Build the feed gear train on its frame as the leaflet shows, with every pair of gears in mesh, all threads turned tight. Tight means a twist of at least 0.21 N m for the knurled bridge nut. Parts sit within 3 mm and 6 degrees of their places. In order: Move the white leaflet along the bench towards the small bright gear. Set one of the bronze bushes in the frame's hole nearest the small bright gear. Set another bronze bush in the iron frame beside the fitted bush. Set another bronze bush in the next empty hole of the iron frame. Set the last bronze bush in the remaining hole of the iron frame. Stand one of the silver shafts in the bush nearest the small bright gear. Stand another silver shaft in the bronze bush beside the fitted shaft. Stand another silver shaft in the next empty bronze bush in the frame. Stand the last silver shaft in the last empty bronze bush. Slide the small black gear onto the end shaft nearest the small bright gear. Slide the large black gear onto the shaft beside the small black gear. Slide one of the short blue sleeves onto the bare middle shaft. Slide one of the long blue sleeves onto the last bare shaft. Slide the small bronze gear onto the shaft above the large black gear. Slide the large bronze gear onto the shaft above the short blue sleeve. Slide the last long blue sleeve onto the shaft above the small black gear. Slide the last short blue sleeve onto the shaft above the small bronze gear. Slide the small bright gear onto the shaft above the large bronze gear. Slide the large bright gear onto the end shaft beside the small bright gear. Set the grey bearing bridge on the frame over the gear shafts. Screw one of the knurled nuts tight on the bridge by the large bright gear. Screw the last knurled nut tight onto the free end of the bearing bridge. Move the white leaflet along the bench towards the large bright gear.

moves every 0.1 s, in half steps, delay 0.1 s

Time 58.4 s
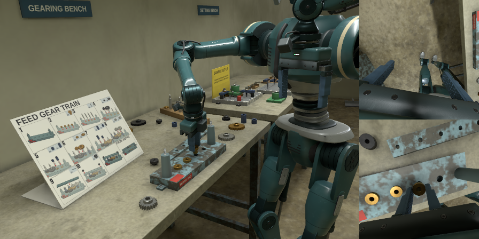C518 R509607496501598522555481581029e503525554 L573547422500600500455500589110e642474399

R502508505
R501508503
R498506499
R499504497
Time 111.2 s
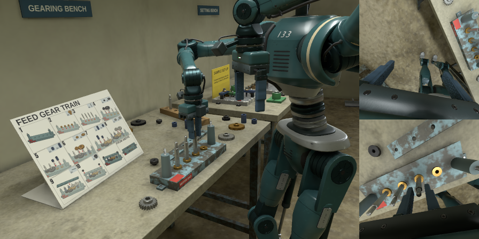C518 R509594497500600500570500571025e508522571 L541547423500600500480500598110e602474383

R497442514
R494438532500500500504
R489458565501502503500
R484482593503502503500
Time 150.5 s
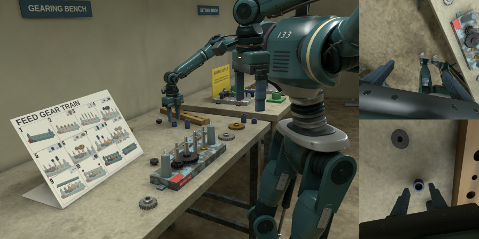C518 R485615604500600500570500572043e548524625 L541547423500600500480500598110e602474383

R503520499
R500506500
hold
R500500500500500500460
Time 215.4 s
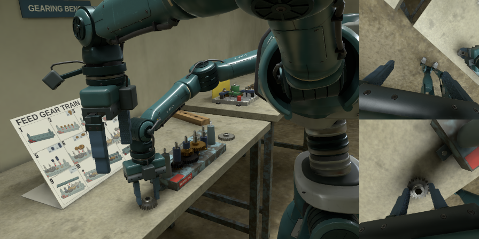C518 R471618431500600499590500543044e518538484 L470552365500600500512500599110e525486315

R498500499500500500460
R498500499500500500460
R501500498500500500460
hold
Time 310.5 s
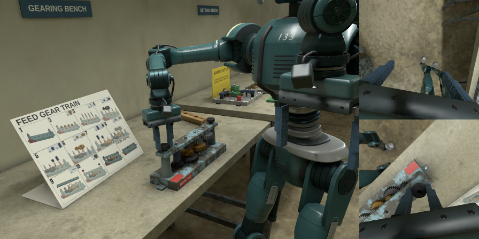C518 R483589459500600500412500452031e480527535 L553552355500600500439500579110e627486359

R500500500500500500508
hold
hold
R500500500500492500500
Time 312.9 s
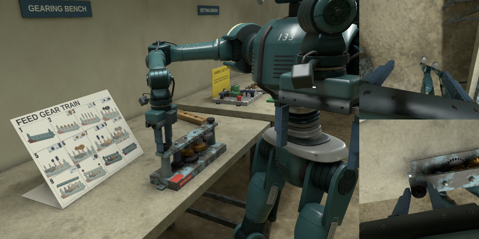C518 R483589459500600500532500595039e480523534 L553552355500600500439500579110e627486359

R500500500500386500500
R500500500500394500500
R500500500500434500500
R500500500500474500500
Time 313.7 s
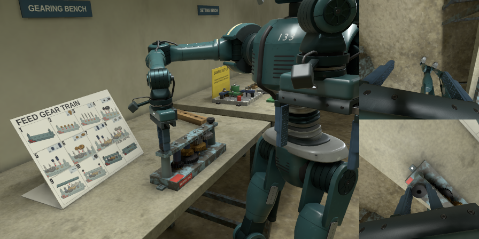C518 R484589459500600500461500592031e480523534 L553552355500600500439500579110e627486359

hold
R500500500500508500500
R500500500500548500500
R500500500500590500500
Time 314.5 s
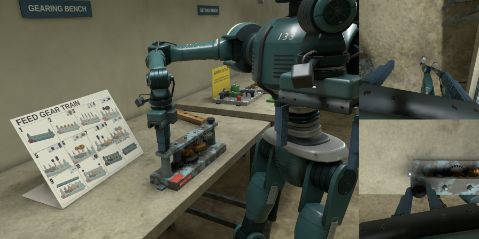C518 R484589459500600500562500578031e480524534 L553552355500600500439500579110e627486359

R500500500500612500500e500500500
R500500500500612500500
R499500502500612500500
R499500502500614500500
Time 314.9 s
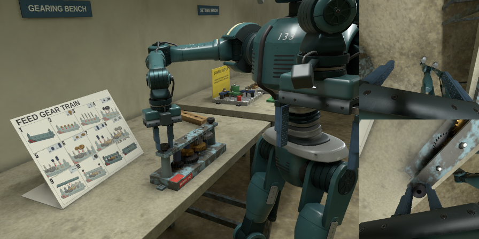C518 R484589459501600499598500517031e480524534 L553552355500600500439500579110e627486359

R500500500500614500500e500500500
R500500500502614501500
R500500500502614501500
R500500500502614501500
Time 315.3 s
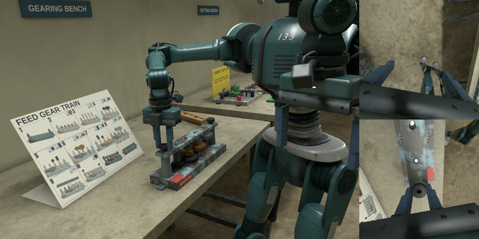C518 R484590459501600499579499438031e480525535 L553552355500600500439500579110e627486359

R500500500499612502500
R500500500501612503500e500500500
R500500500502614501500
R500500500500614500500
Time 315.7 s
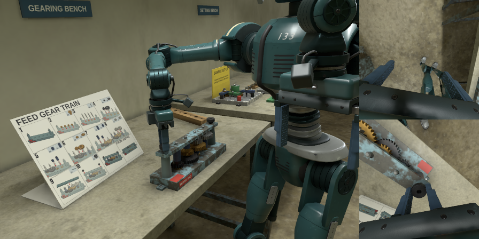C518 R483590459500600499507499400031e480526535 L553552355500600500439500579110e627486358

R500500500500614500500e500502500
R500500500500614500500
R500500500500612500500
R500500500500604500500
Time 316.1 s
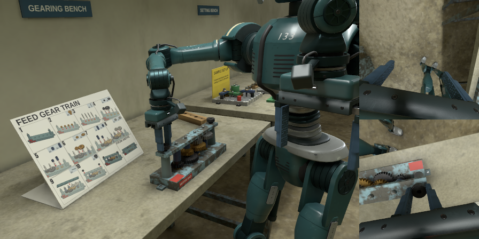C518 R484590459500600499431500428031e480527535 L553552355500600500439500579110e627486359

R500500500500566500500
R500500500500526500500
hold
hold
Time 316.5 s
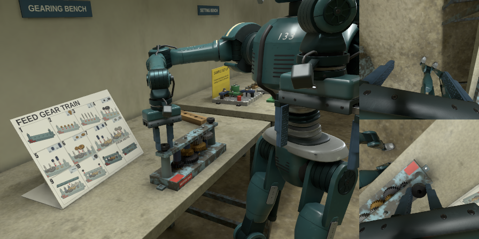C518 R484590459500600499412500452031e480527535 L553552355500600500439500579110e627486359

R500500500500500500510
R500500500500500500508
hold
hold
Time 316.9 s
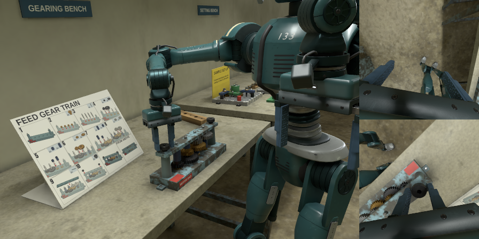C518 R484590459500600499412500452039e480527535 L553552355500600500439500579110e627486359

R500500500500492500500
R500500500500452500500e499488497
R500500500500412500500
R500500500500392500500
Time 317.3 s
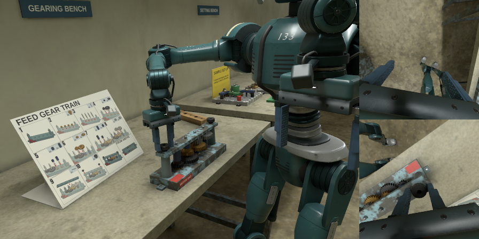C518 R483590459500600499433500426039e480526535 L553552355500600500439500579110e627486359

R500500500500388500500
R500500500500386500500
R500500500500386500500
R500500500500386500500
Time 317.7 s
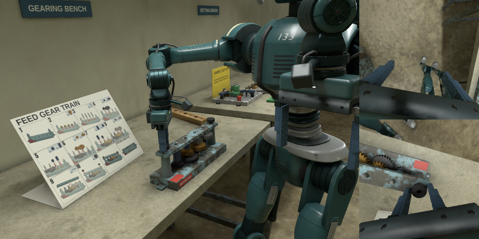C518 R484590459500600499510499401039e480526535 L553552355500600500439500579110e627486359

R500500500500388500500
R500500500500388500500e499488502
R500500500500388500500
R500500500500386500500
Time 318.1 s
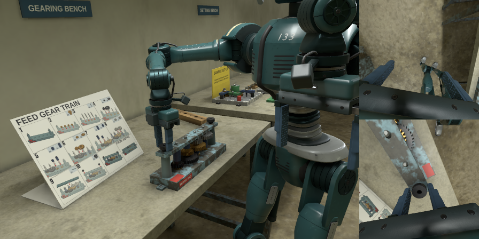C518 R483590459500600499586500449039e480524535 L553552355500600500439500579110e627486359

R502502501500386500500
R500500500500388500500
R500500500500386500500
R500500500500386500500
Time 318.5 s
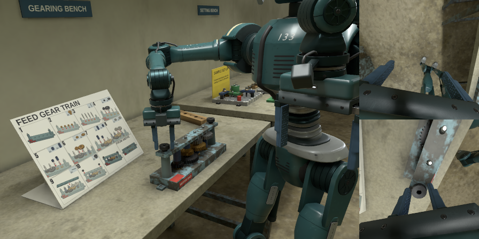C518 R484590459500600499595500530039e480524535 L553552355500600500439500579110e627486359

R500500500500386500500
R500500500500388500500e500494500
R500500500500388500500
R500500500500388500500
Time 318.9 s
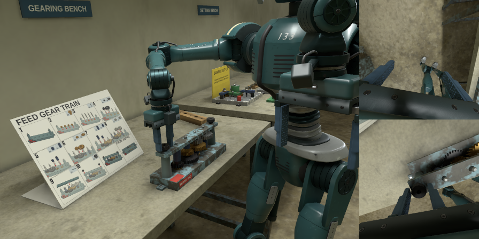C518 R484590459500600499542501591039e480523535 L553552355500600500439500579110e627486358

R500502500501386498500
R500500500501386498500
R500500500500394500500
R500500500500434500500e499490497
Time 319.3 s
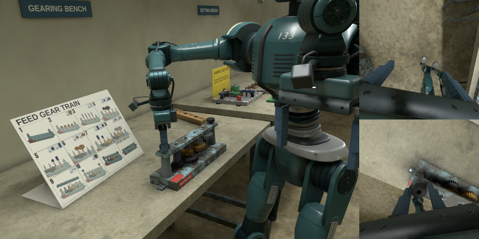C518 R484590459501600499472501596039e480524534 L553552355500600500439500579110e627486358

R500500500500476500500
hold
R500498500500500500461
hold
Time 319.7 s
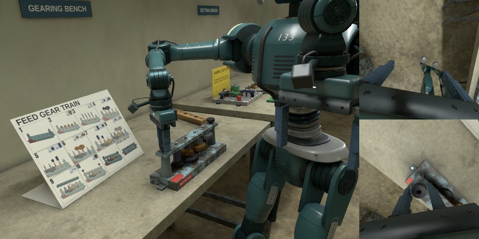C518 R484590459500600499461501592032e480522534 L553552355500600500439500579110e627486359

R500500500
hold
R500500500500508500500
R500500500500548500500
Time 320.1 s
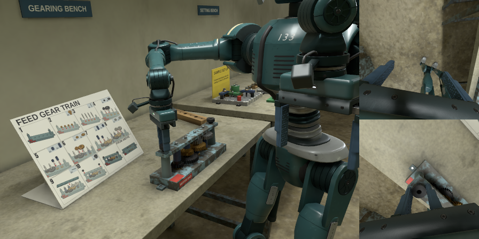C518 R484590459500600499463501593031e480522534 L553552355500600500439500579110e627486359

R500500500500590500500
R500500500500608500500
R500500500500612500500
R500500500500614500500
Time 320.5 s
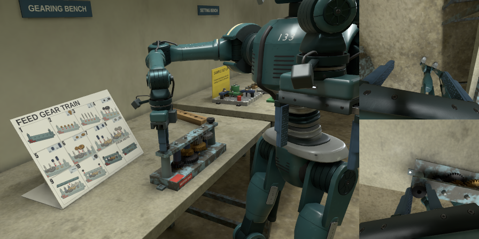C518 R484590459500600499535501594031e480524535 L553552355500600500439500579110e627486359

R500500500500614500500
R500500500500614500500e500500500
R500500500500612500500
R500500500500614500500
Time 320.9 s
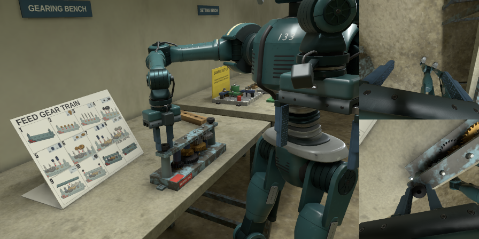C518 R484590459500600499593500537031e480524535 L553552355500600500439500579110e627486359

R500500500500614500500
R500500500500612500500e500500500
R500500500500612500500
R500500500500614500500
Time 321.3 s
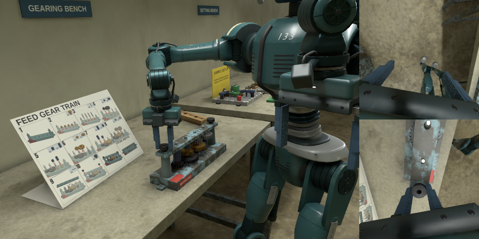C518 R484590459500600499590500457031e480525535 L553552355500600500439500579110e627486359

R500500500500616500500
R500500500500614500500e500502500
R500500500500614500500
R500500500500612500500
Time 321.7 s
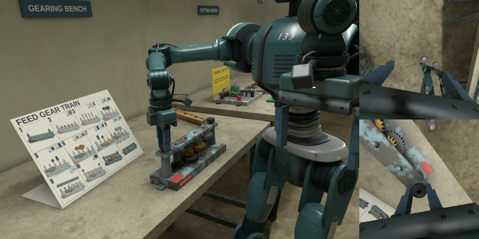C518 R484590459500600499527499404031e480526535 L553552355500600500439500579110e627486359

R500500500500614500500
R500500500500614500500e500502500
R500500500500614500500
R500500500500614500500
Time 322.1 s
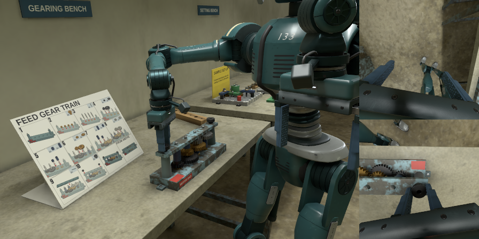C518 R484590459500600500447500415031e480527535 L553552355500600500439500579110e627486359

R500500500500604500500e500500500
R500500500500566500500
hold
R500500500500504500500
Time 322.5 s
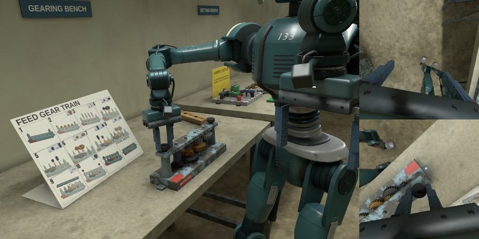C518 R484590459500600500413500451031e480527535 L553552355500600500439500579110e627486359

hold
R500500500500500500510
R500500500500500500508
hold
hold
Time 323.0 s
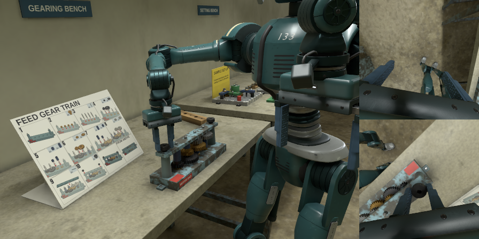C518 R484590459500600500412500452039e480527535 L553552355500600500439500579110e627486359

R500500500500492500500
R500500500500454500500
R500500500500414500500
R500500500500392500500
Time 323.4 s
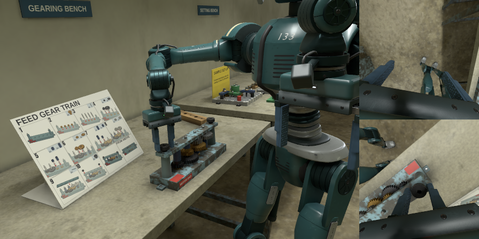C518 R484590459500600500426500433039e480527535 L553552355500600500439500579110e627486359

R500500500500388500500
R500500500500388500500
R500500500501388498500e499492502
R500500500501388498500
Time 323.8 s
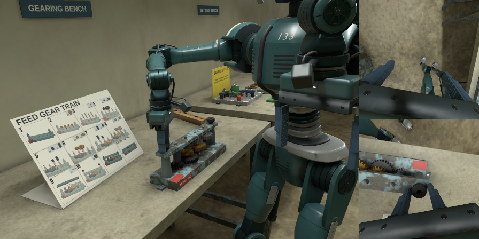C518 R484590459500600500498500400039e480526535 L553552355500600500439500579110e627486359

R500500500500388500500
R500500500498388499500
R500500500500388500500
R500500500500388500500e500494496
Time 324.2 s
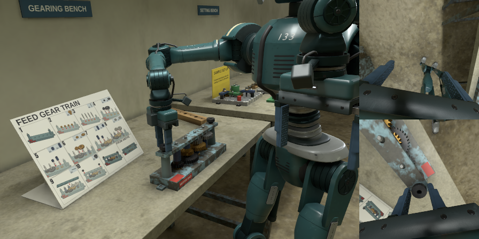C518 R484590459500600500579500439039e480525535 L553552355500600500439500579110e627486359

R500500500500388500500
R500500500501390498500
R502500501501388498500
R500500500500388500500
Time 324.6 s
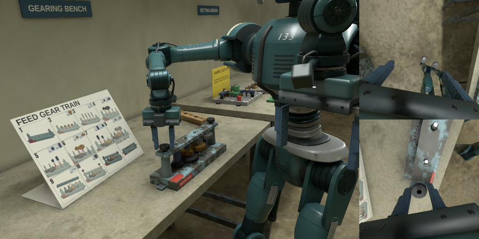C518 R484590459500600500600500506039e480525534 L553552355500600500439500579110e627486359

R500500500498388499500e500494500
R500500500500388500500
R500500500500388500500
R500500500501388498500
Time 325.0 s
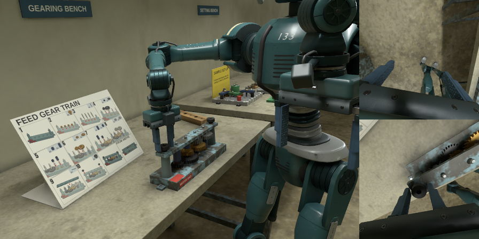C518 R484590459500600500563500578039e480524534 L553552355500600500439500579110e627486359

R500500500501390498500
R500500500500388500500
R500500500500396500500e499490502
R500500500500434500500
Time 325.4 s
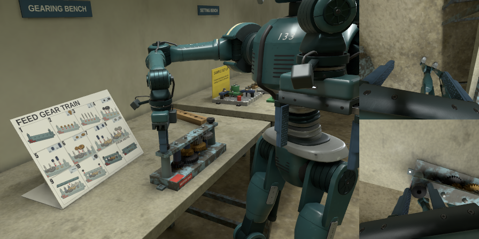C518 R484590459500600500486500599039e480523534 L553552355500600500439500579110e627486359

hold
hold
R500500500500500500461
hold
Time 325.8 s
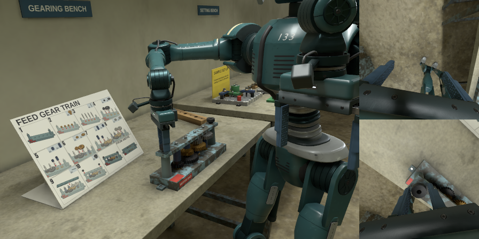C518 R484590459500600500467500594039e480523534 L553552355500600500439500579110e627486359

hold
hold
R500500500500508500500
R500500500500546500500
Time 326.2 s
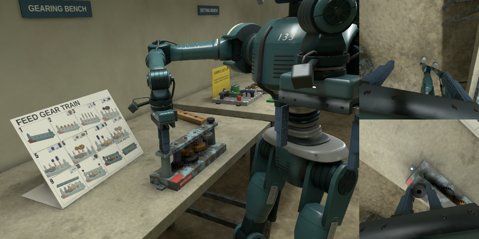C518 R484590459500600500469500595031e480523534 L553552355500600500439500579110e627486359

R500500500500586500500
R500500500500606500500
R500500500500610500500
R500500500500608500500
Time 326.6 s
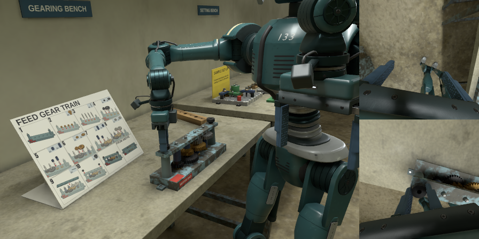C518 R484590459500600500529500596031e480524534 L553552355500600500439500579110e627486359

R500502500500610500500
R500502500500610500500e500500500
R500502500500610500500
R500502500500610500500
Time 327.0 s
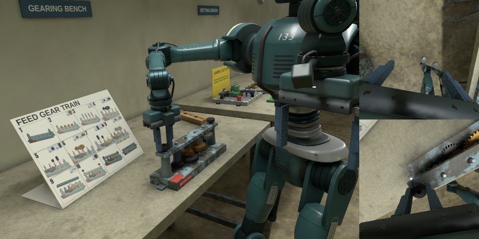C518 R484590459501600500589500545031e480524534 L553552355500600500439500579110e627486359

R500502500500610500500
R500502500502610501500e499496502
R500502500502610501500
R500502500502610501500
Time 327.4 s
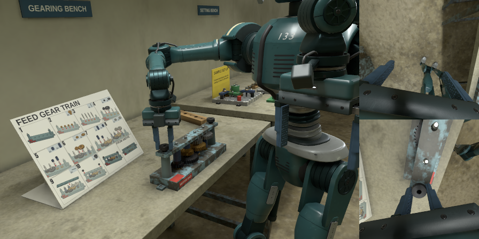C518 R484590459501600500594499467031e480524534 L553552355500600500439500579110e627486359

R500502500499606502500
R500502500499582502500
R500500500500556500500
R500500500502542501500
